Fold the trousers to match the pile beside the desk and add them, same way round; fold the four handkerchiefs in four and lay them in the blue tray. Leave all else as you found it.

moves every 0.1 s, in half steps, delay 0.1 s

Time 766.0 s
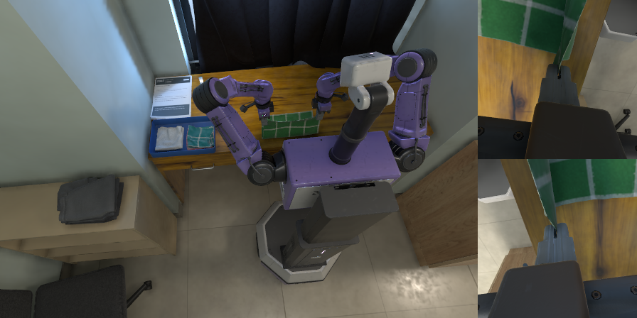C562 R588770449504600492492509599002e631658413 L523770444509599492508491401001e476665396

R499544571475500498500 L498544571475500498500
R499552565477500499500 L498550565477500499500
R499552561479500499500 L499552561480500497500
R500550551484500499500 L498550550484500499500
R500546538487500500500 L500548538488500498500
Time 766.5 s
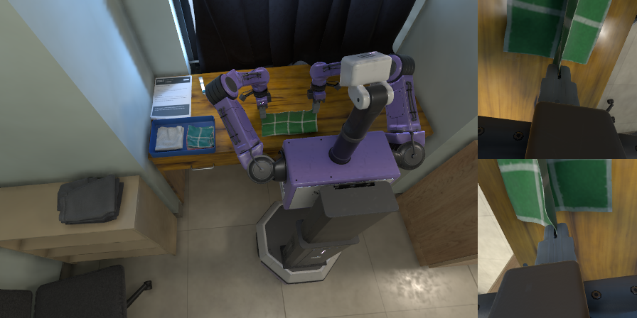C562 R587781465506596471492529595002e628681430 L522780460511595472507471405001e484683415

R499544527492500499500 L499544527492500499500
R501542523494500500500 L501542523494500500500
R501542523494500500500 L500542525494500500500
R501542523494500500500 L501542523492500499500
R501530517 L501530517
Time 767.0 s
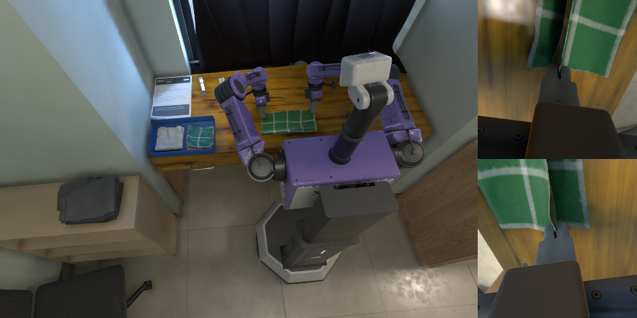C562 R587789471506594466492535593002e625691434 L522789466512593466507465407001e488691420

R499516508498500499500
hold
hold
hold
hold
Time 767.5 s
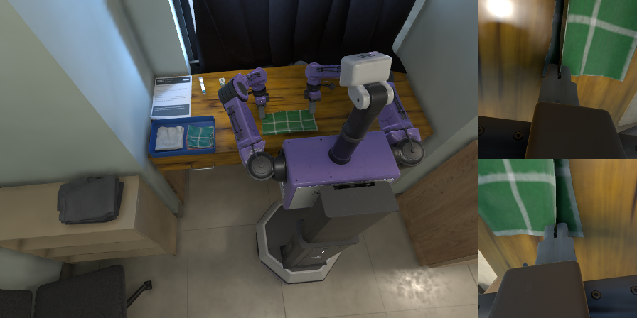C562 R587793473507593464492537593002e624697435 L522793468512592464507463407001e490696422

R500500500498500499522 L500500500500500500522
hold
R501498498
hold
hold
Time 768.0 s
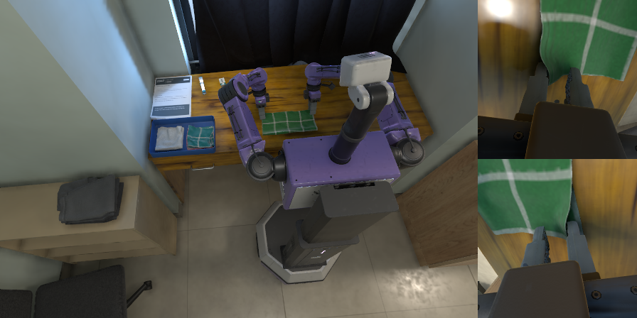C562 R587793473507593463492537592024e624697435 L522793468512592464507463407023e490696422

R500498500
R499496502 L499498502
R501496511506500500500 L497498509506500502500
R501496523515500501500 L495496522514500503500
R500498532520500503500 L492496531520500503500
R501498536525500502506 L490494537523500501506
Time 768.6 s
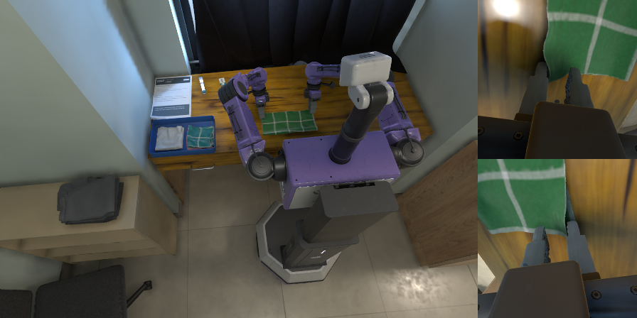C562 R587792476507594467492533594024e624696435 L522793470511594468507467406023e490695422

R503482530527500502500 L490480530527500501500e478472484
R506462521531500502500 L490464518531500502500
R510446509533500502500 L489446509535500503500
R511440504535500503540 L489440503535498503508
R517446499527502502540 L492452497525492502500
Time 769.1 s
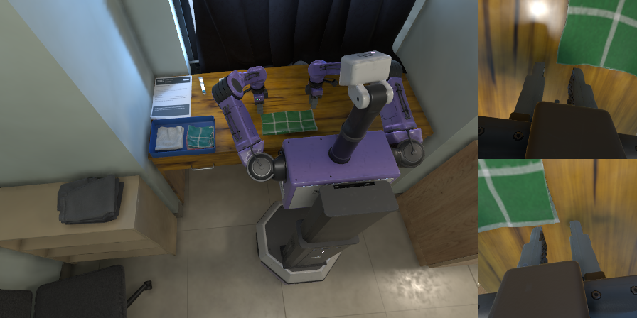C562 R588786481505599488492512599045e625685432 L519786475510599489508488401038e486687418

R523460495516506503530 L497474495512482502500
R528470490506510502500 L501494492503474503500
R532476487501510503500 L503502491499470502500
R532476485499510502500 L504500489499468502500
R533474484499510502500 L503500486499468502500
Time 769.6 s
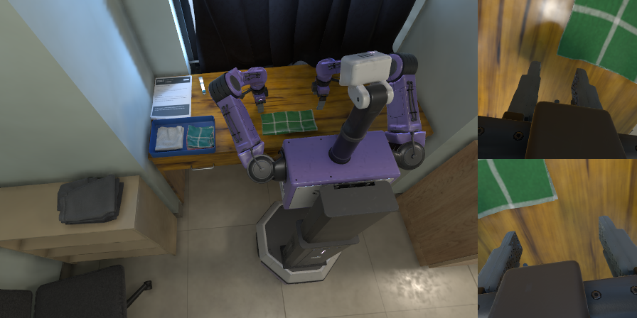C562 R594778479503600498497502600090e630673426 L519782474509600498523496403037e485678413

R530474485499510502500 L504500489499468502500
R532476485501512503500 L504502489497470501500
R532476485501510503500e532476481 L504500489497470501500
R534476486501510503500e532478481 L502500488499470502500
R532474485499510502500e530478480 L503500486499470502500
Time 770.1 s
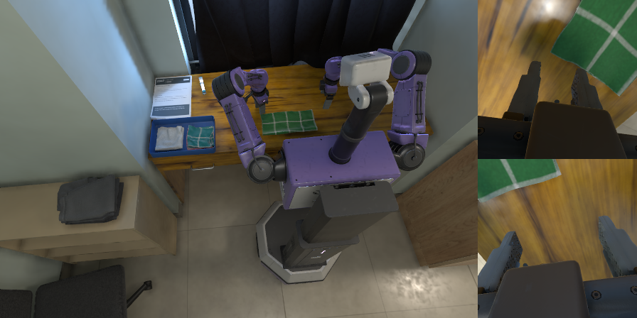C562 R600773476501600499505501600090e636667422 L519782471508600499545496411037e488675412

R532474485499512502500e526478479 L503500486499470502500
R530474485499510502500e525478477 L502500488499468502500
R530476485502510501500e527478477 L502502488499468502500
R532476485502510501500e525480477 L504500489499468502500
R532474487501510503500 L504500489497470501500
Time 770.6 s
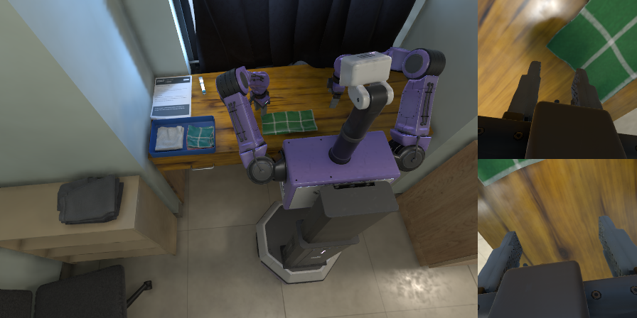C562 R607767473499600499512501599090e642662417 L520782469506600501564497423037e491671411

R532476485499510502500 L504500489497470501500
R532476485499510502500 L502502488497470503500
R532476485499512502500 L502502488499470504500
R530474485501512503500 L502502488499470502500
R532474485501510503500 L503500486499468502500
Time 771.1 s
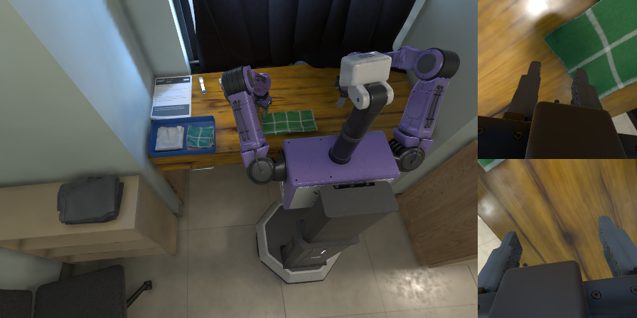C562 R614762470497600500520501598090e648658412 L521782466504600500580497440037e496669411

R532474485501510503500 L503500486499468502500
R530476487499510502500 L504500487499468502500
R532476487499510502500 L502500488499470502500
R532474487499510502500 L504500489499470502500
R532474485501510503500 L502500488499470502500
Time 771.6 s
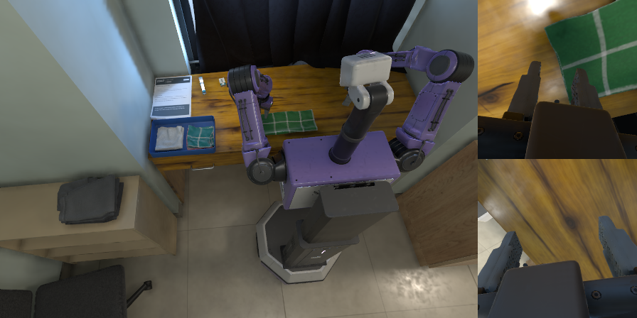C562 R621757467495600501528501596090e653654405 L521783464503600501592498460037e501666410

R532474485502510501500 L502500488499470502500
R530476485502510501500 L502500488499470502500e514494496
R530476485499512502500 L504502489497468501500
R530476485499510502500 L504502487497468501500
R532474485499510502500 L502502488497468501500
